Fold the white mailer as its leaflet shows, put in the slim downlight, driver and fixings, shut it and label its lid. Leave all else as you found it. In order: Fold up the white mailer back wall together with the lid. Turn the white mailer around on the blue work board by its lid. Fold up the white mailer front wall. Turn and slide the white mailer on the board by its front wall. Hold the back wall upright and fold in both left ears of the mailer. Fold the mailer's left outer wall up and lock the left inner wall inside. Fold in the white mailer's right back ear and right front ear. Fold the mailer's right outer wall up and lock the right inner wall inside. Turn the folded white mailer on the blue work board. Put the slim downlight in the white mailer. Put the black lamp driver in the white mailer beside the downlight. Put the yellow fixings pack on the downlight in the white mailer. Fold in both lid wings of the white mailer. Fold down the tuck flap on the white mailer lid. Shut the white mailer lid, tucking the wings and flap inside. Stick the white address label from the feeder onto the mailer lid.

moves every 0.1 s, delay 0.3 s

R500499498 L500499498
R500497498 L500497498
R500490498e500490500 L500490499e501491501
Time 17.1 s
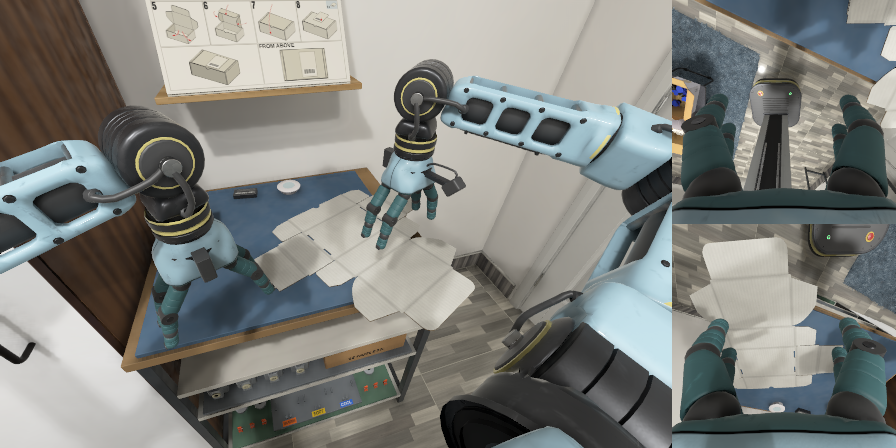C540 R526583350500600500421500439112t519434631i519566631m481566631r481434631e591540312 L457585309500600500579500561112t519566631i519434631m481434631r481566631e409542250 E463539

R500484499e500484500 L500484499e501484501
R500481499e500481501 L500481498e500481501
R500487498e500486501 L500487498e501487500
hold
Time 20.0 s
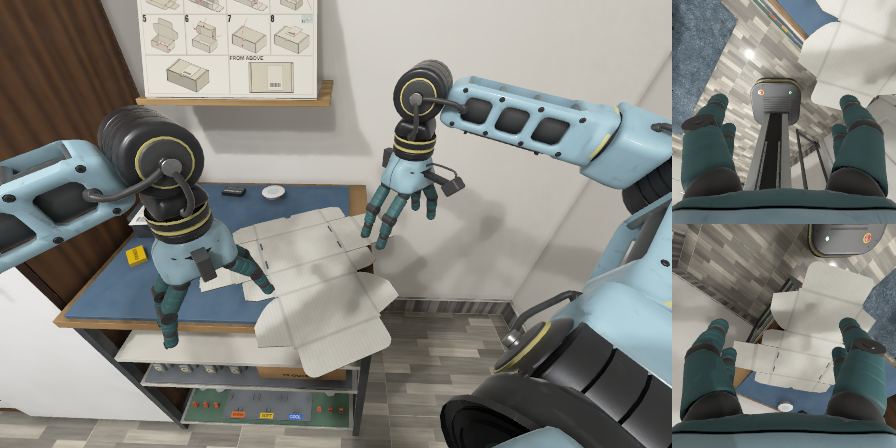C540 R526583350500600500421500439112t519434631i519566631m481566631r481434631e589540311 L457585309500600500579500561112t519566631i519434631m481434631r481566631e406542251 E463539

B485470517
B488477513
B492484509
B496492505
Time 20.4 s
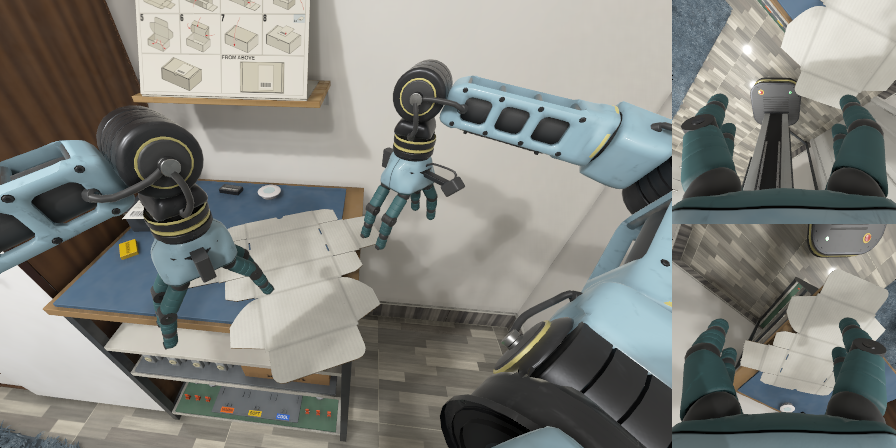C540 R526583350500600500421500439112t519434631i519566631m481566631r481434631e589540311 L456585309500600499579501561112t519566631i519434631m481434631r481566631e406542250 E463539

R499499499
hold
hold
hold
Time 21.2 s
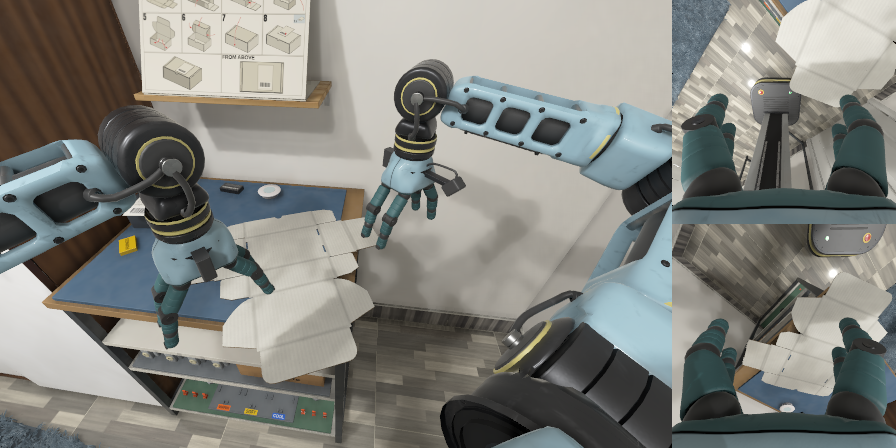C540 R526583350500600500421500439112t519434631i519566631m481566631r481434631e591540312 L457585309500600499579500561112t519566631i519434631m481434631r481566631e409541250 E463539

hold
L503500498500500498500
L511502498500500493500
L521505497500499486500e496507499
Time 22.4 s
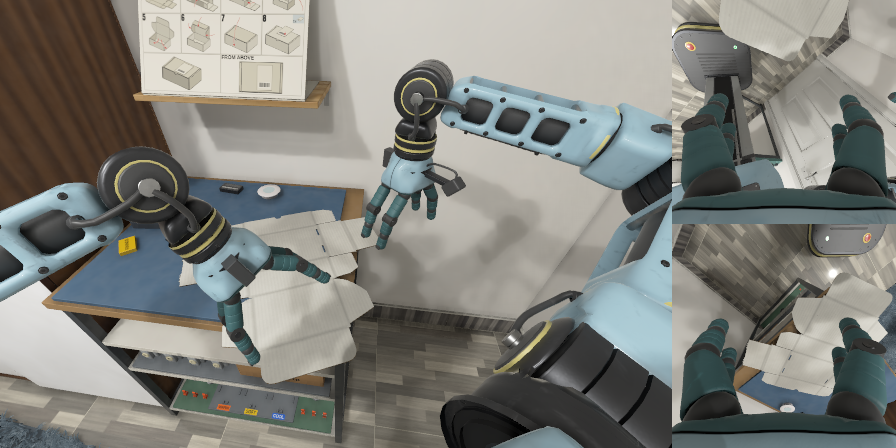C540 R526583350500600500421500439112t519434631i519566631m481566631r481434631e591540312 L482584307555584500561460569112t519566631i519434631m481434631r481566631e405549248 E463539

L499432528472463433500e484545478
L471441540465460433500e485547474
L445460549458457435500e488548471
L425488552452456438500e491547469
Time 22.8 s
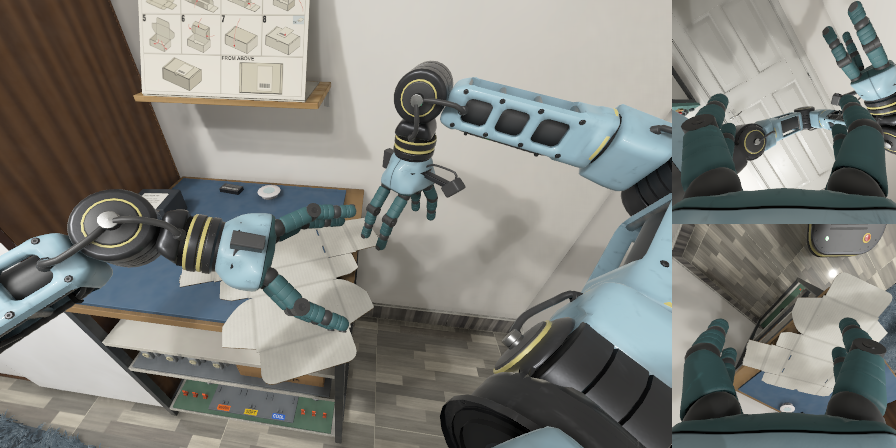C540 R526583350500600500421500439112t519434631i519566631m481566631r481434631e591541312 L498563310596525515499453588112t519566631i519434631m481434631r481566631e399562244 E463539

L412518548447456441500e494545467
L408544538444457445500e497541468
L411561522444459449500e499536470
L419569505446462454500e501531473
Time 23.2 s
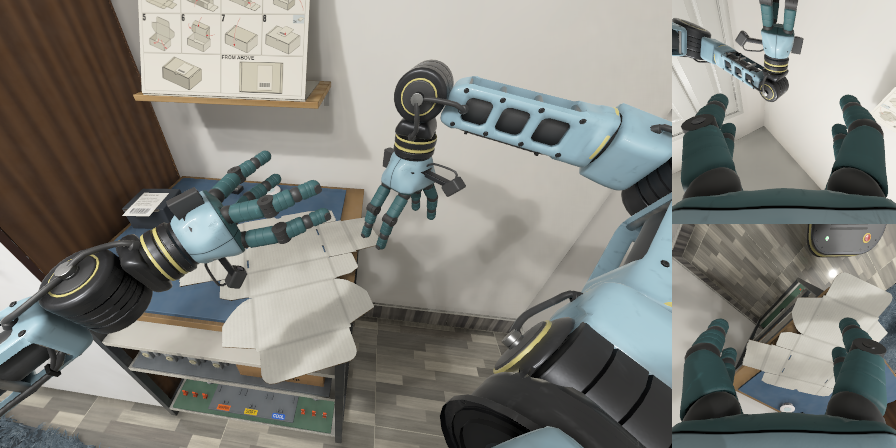C540 R526583350500600500421500439112t519434631i519566631m481566631r481434631e591541312 L478549328573476564441525577112t519566631i519434631m481434631r481566631e394576234 E463539

L428570489449464457500e503526477
L437565475453465461500e504521481
L447557464458466465500e504517484
L455550457462468470500e504514487
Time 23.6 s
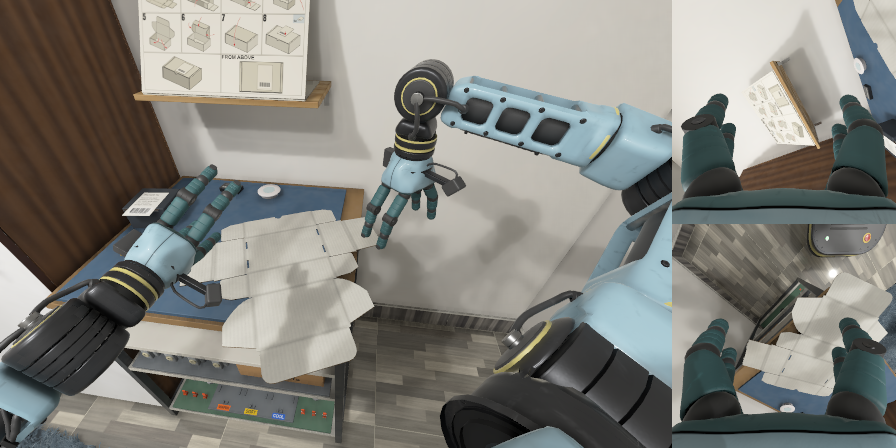C540 R527583350500600500421500439112t519434631i519566631m481566631r481434631e591541312 L447570337524503597457590508112t519566631i519434631m481434631r481566631e393588223 E463539

L463543453467470474500e504512489
L471536451470473478500e504511490
L477529453474476482500e504509492
L483523457478480486500e503507494
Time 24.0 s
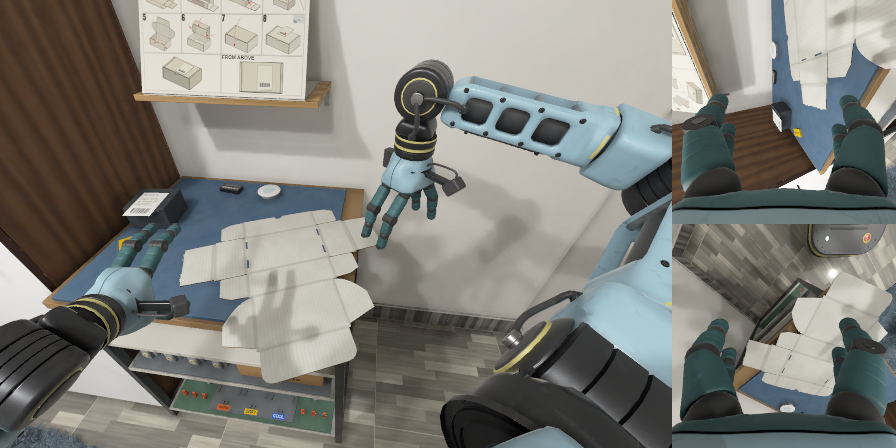C540 R527583350500600500421500439112t519434631i519566631m481566631r481434631e591541312 L428591325497547588505588453112t519566631i519434631m481434631r481566631e394595216 E463539

L487518463482484490500e502505496
L491513471486489493500e502503497
L494508481491493496500
L497503490495496498500
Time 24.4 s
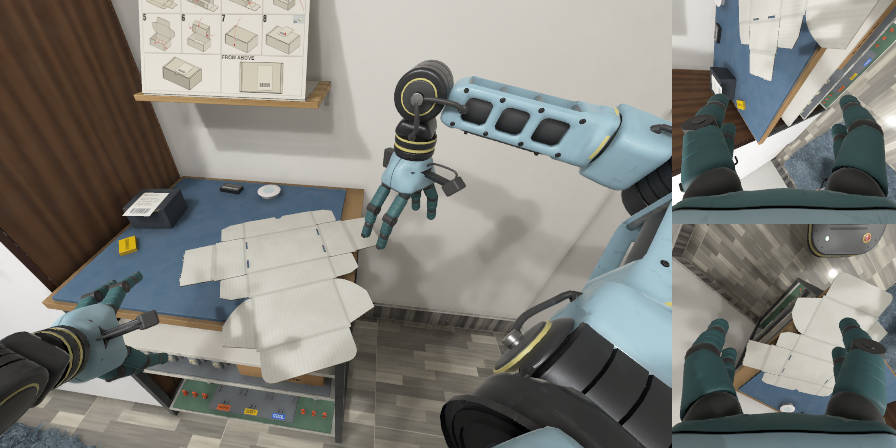C540 R527583350500600500421500439112t519434631i519566631m481566631r481434631e591541312 L420602309488572568538567436112t519566631i519434631m481434631r481566631e395599213 E463539

L499501495
hold
hold
hold
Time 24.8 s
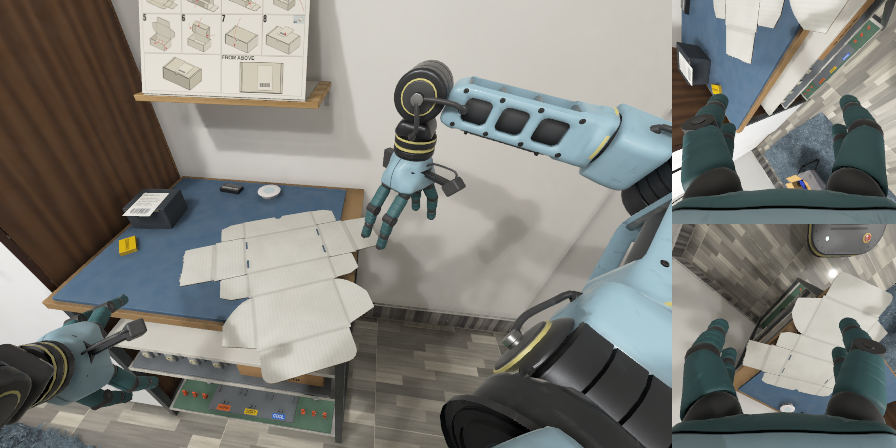C540 R527583350500600500421500439112t519434631i519566631m481566631r481434631e591541312 L418605303487579559546558433112t519566631i519434631m481434631r481566631e395600211 E463539

hold
hold
L500499498
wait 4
R495500497499499503500
R486502493497498508500e500503501
R473503487495497515500e501506501
R460501480493496522500e502509501
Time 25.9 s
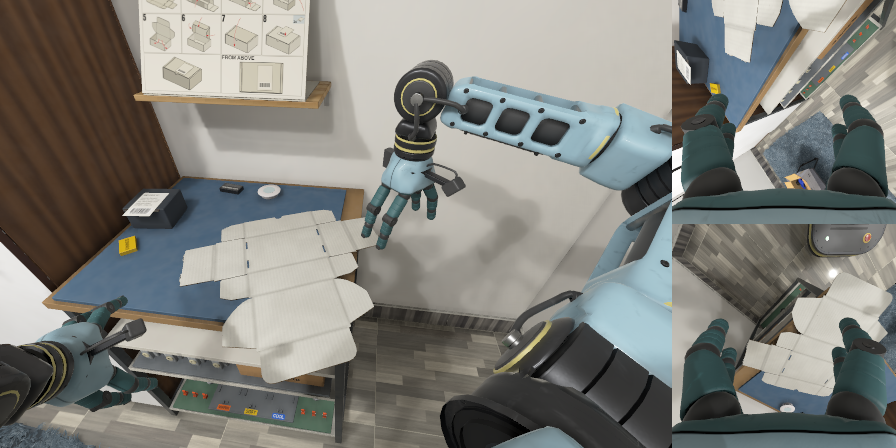C540 R527583350500600500421500439112t519434631i519566631m481566631r481434631e591541312 L418605302487580559547557433112t519566631i519434631m481434631r481566631e395600211 E463539

R447497473490496530500e502513502 L500499498
R435488467486496538500e502517503
R426475463482498545500e502521504
R422459461479501551500e500524505
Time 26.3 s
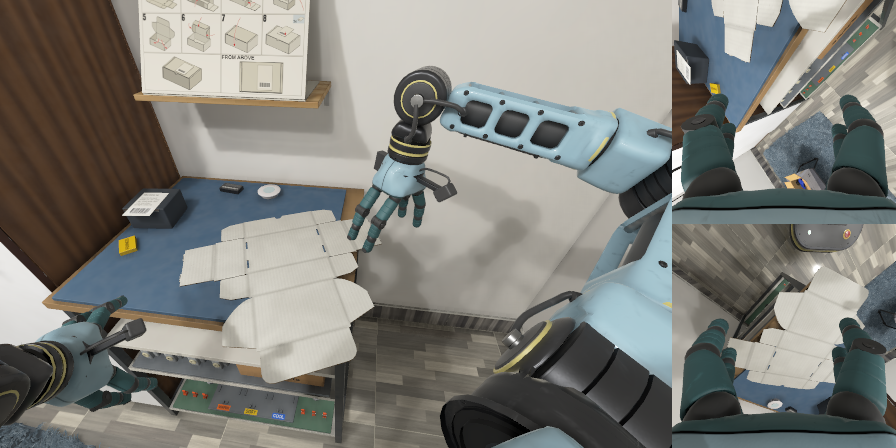C540 R518584347485599494424485437112t519434631i519566631m481566631r481434631e592542312 L418605302487580559547557433112t519566631i519434631m481434631r481566631e395600211 E463539

R423441463475505554500e499527506
R430425471470510556500e498531507
R440414484464516556500e497533507
R454411500458521553500e494535509
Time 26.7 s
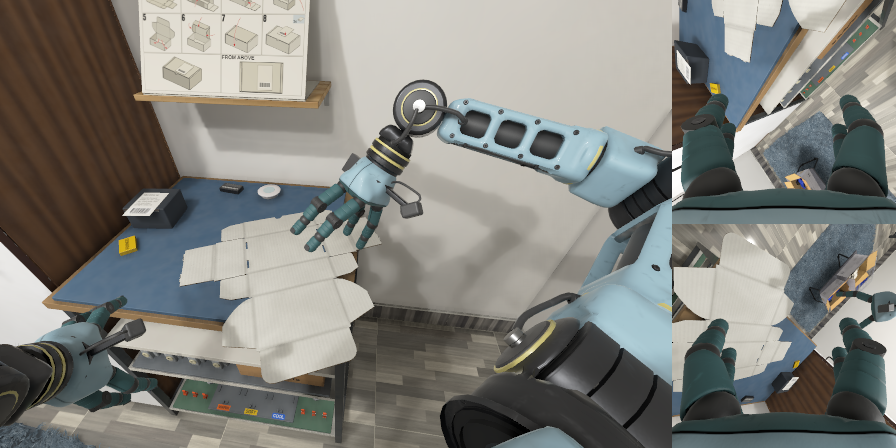C540 R493577334441577476445439442112t519434631i519566631m481566631r481434631e592548313 L418604302487580559547557433112t519566631i519434631m481434631r481566631e395600211 E463539

R467418519452525546500e491535510
R478436535447528537500e487535511
R484462546443529526500
R489489553443530515500e481531512
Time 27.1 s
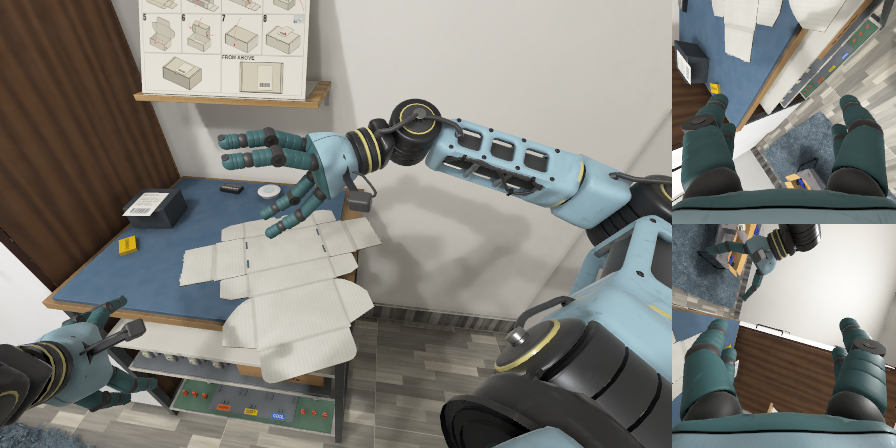C540 R470547327405513471493402481112t519434631i519566631m481566631r481434631e592557315 L418605302487580559547557433112t519566631i519434631m481434631r481566631e395600211 E463539

R494510556447531505500e478527513
R498529551451529494500e477522513
R500545538454525486500e477518513
R500557519458519479500e476513513
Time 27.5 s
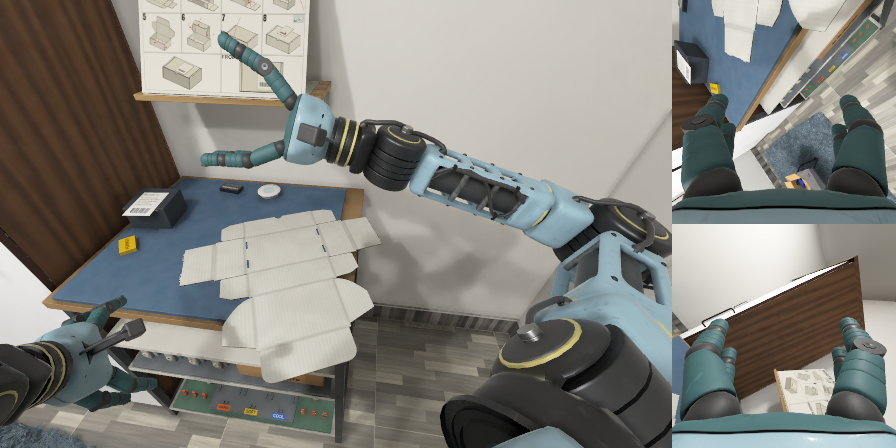C540 R463529343405471512532414541112t519434631i519566631m481566631r481434631e587568319 L418604302487580559547557433112t519566631i519434631m481434631r481566631e395600211 E463539

R501562500462514474500e477511513
R504562483466508470500e476507513
R508557472470503469500e476505512
R512551465475499469500e477503511
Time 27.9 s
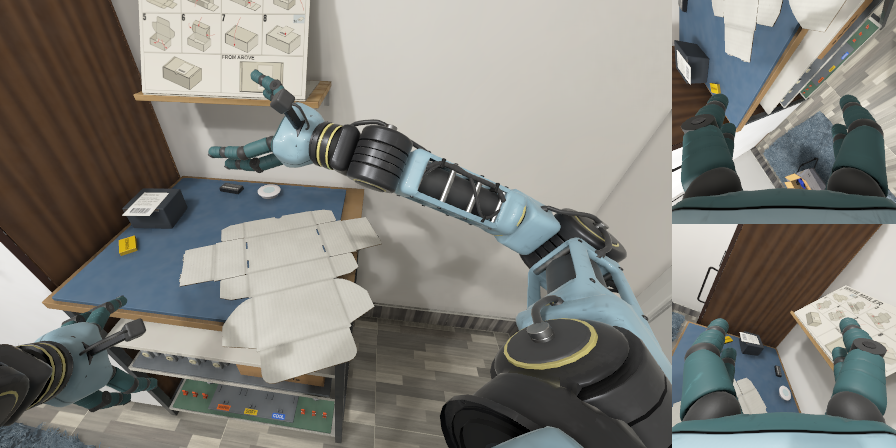C540 R463544359414501551541442571112t519434631i519566631m481566631r481434631e580574323 L418604302487580559547557433112t519566631i519434631m481434631r481566631e395600211 E463539

R514542463480496470500e479502511
R516533465484495473500e481500509
R516524469488494477500e483500507
R515517475491495482500
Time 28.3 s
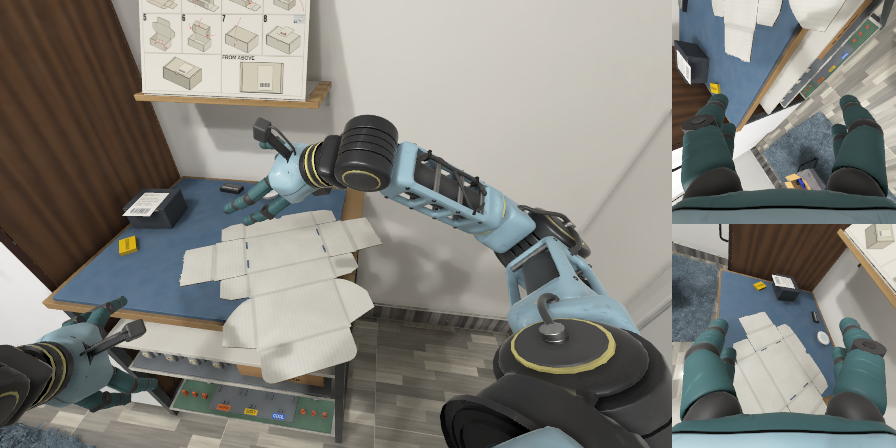C540 R465566352426549546528460587112t519434631i519566631m481566631r481434631e572576327 L418605302487580559547557433112t519566631i519434631m481434631r481566631e395600211 E463539

R511511482494496487500
R507506490497498492500
hold
hold
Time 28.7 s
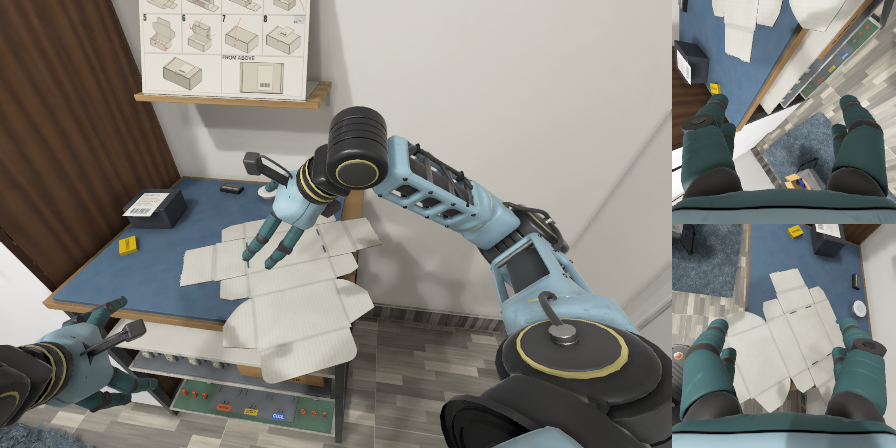C540 R471577340442575532511469594112t519434631i519566631m481566631r481434631e567576329 L418605302487580559547557433112t519566631i519434631m481434631r481566631e395600211 E463539

hold
hold
hold
R500499498
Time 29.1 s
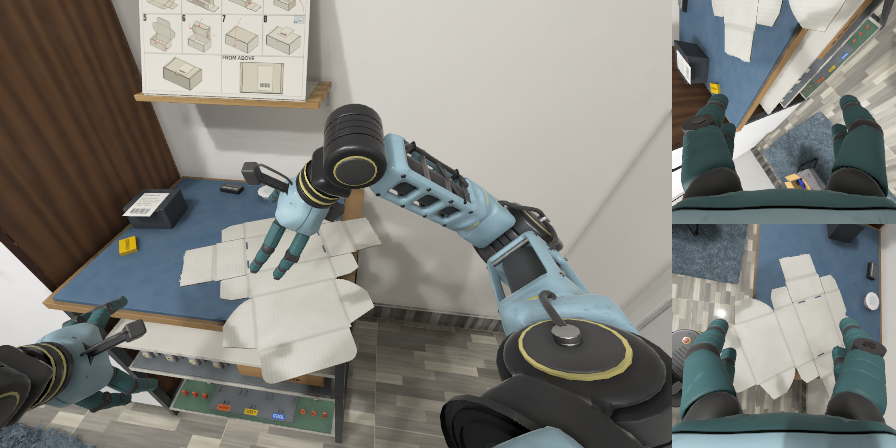C540 R473579338447580529507470595112t519434631i519566631m481566631r481434631e566576330 L418605302487580559547557433112t519566631i519434631m481434631r481566631e395600211 E463539

R500498498
hold
R500499498
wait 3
B500499500
B499494502
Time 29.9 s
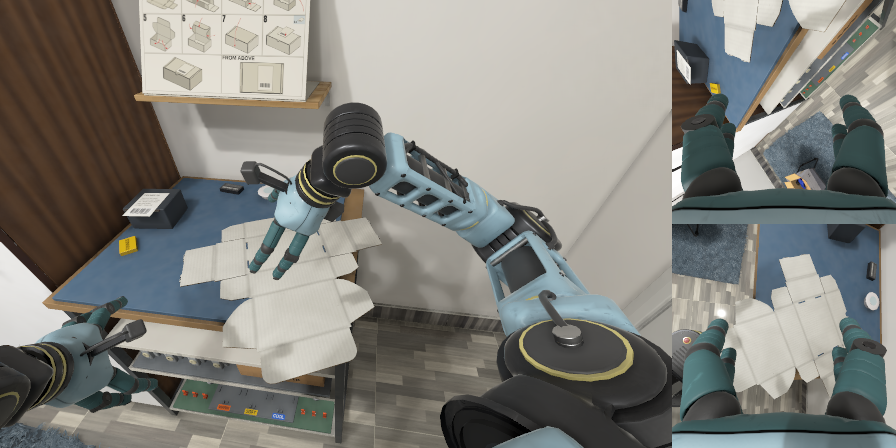C540 R473578338447580529507470595112t519434631i519566631m481566631r481434631e566576330 L418605302487580559547557433112t519566631i519434631m481434631r481566631e395600211 E463539

B498485505
B497475507
B496467509
B495459512
B494452515
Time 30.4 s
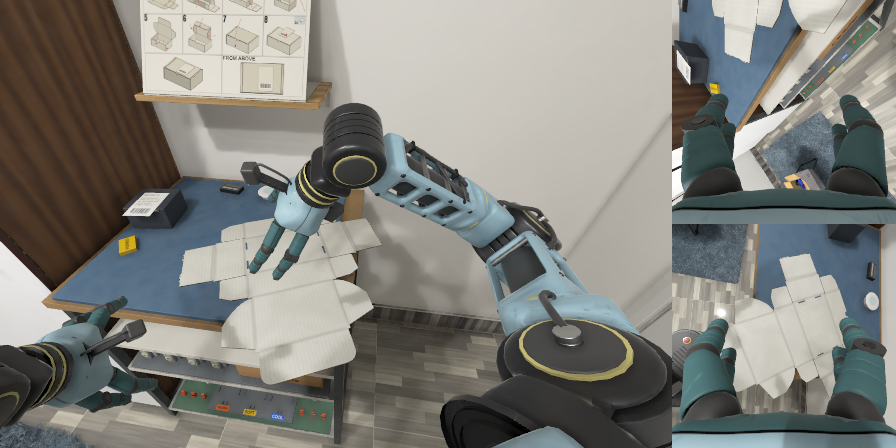C540 R473578338447580529507470595112t519434631i519566631m481566631r481434631e567576331 L419605302487580559547557433112t519566631i519434631m481434631r481566631e397600212 E463539

B493446516
B492442517
B492438519
B492435520
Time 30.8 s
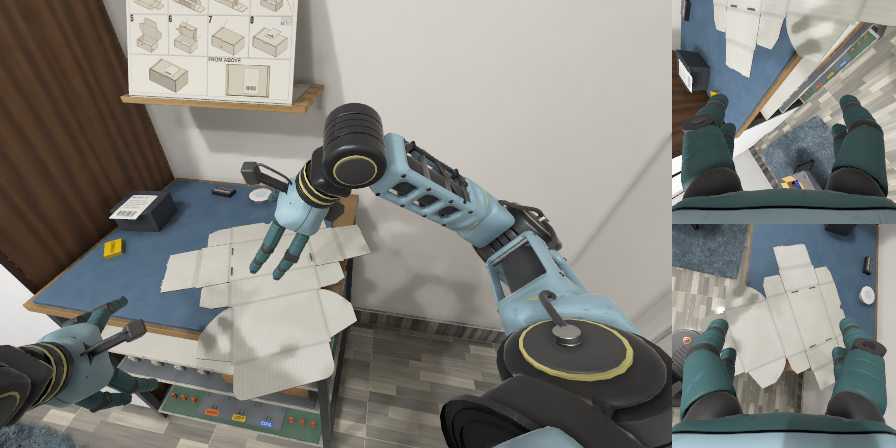C540 R473578338447580529507470595112t519434631i519566631m481566631r481434631e566576330 L418605302487580559547557433112t519566631i519434631m481434631r481566631e396600211 E463539

B492433520
B492432520
B492433520
B492436519
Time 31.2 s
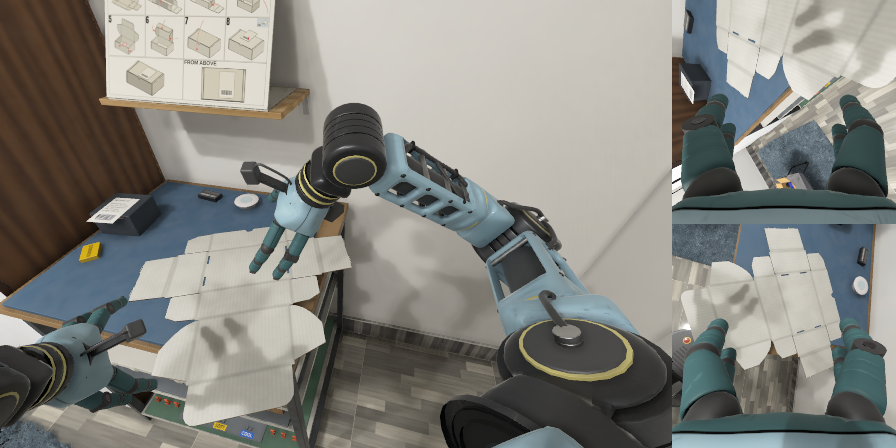C540 R473578338447580529507470595112t519434631i519566631m481566631r481434631e566576330 L418605302487580559547557433112t519566631i519434631m481434631r481566631e396600211 E463539

B492439518
B493443517
B494449515
B494456513
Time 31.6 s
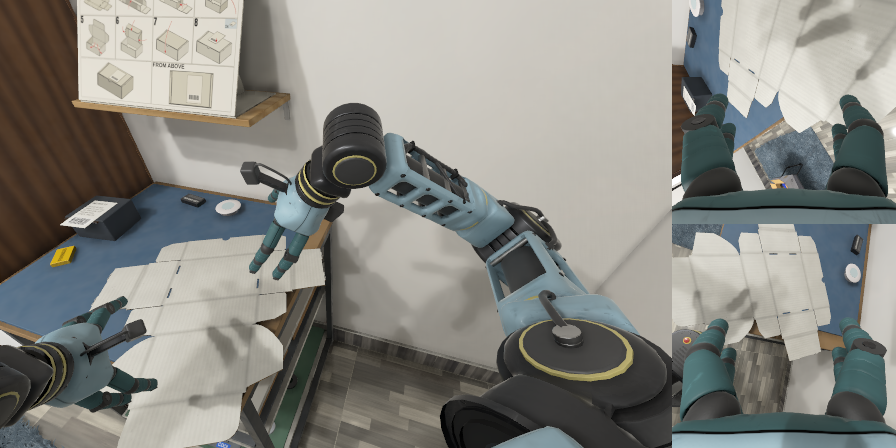C540 R473579338447580529507471595112t519434631i519566631m481566631r481434631e565576330 L418605302487580559546557433112t519566631i519434631m481434631r481566631e395600211 E463539

B495464511
B496471509
B498480506
B499489503
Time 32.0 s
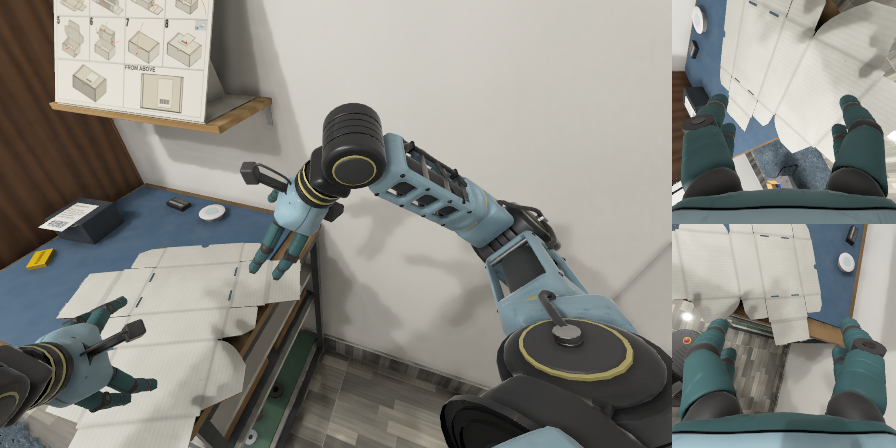C540 R473579337447580529507471595112t519434631i519566631m481566631r481434631e565576330 L418605302487580559546557433112t519566631i519434631m481434631r481566631e395600210 E463539

hold
hold
hold
hold
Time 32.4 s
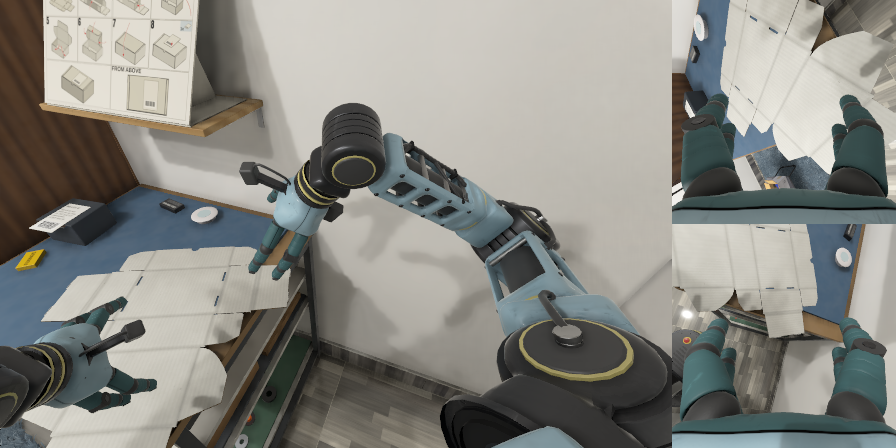C540 R472579337447580529507471595112t519434631i519566631m481566631r481434631e564576330 L418605302486580559546557433112t519566631i519434631m481434631r481566631e394600210 E463539

hold
hold
hold
hold
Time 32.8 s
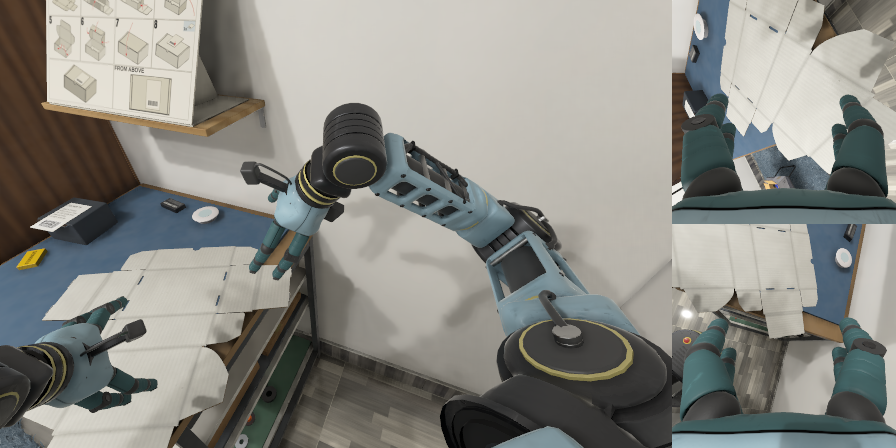C540 R473578338447580529507470595112t519434631i519566631m481566631r481434631e566576330 L418605302487580559547557433112t519566631i519434631m481434631r481566631e396600211 E463539

E506501
E526504
E558508
E592513
E620516
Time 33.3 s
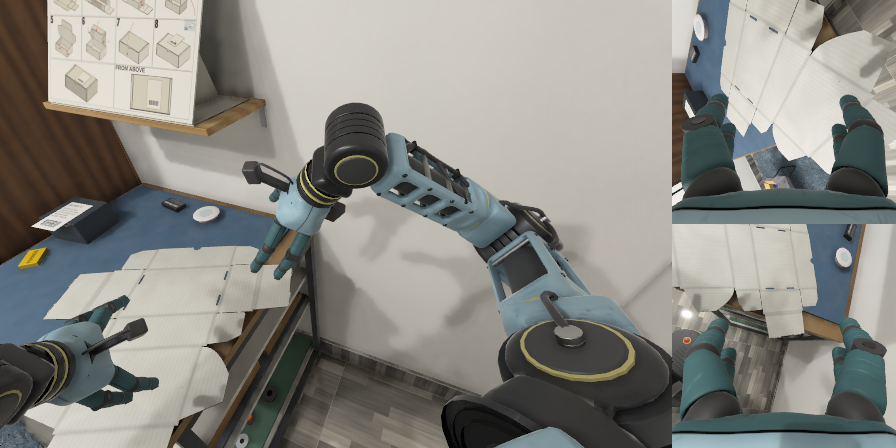C540 R474578338447580530509470595112t519434631i519566631m481566631r481434631e567576329 L419605303487580559546557432112t519566631i519434631m481434631r481566631e395600212 E463539

E636519
E639519
E627518
E602514
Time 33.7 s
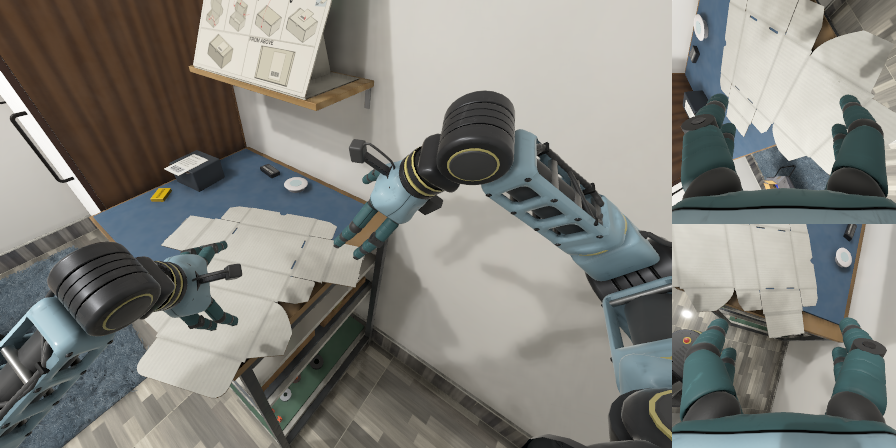C543 R517577339462580547544470585112t519434631i519566631m481566631r481434631e600575296 L453604328511580559517557420112t519566631i519434631m481434631r481566631e397599253 E485542

E567509
hold
hold
hold
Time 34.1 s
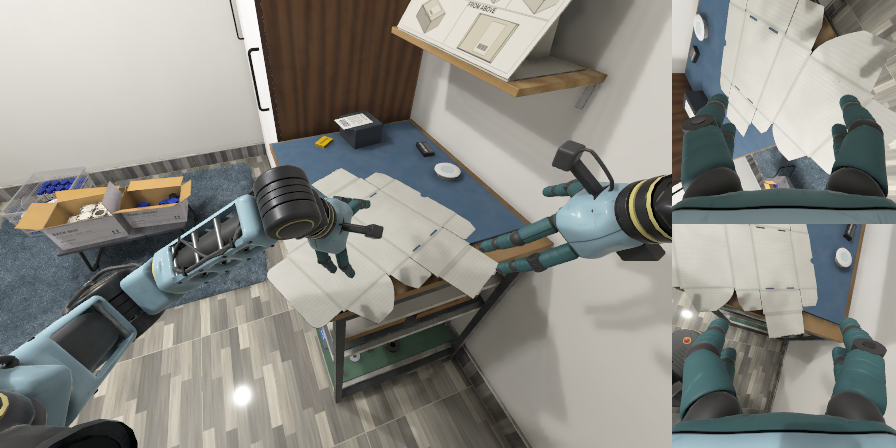C547 R569576316491580560580470552112t519434631i519566631m481566631r481434631e620573237 L508602337539580546474557422112t519566631i519434631m481434631r481566631e422597301 E515546

hold
hold
hold
hold
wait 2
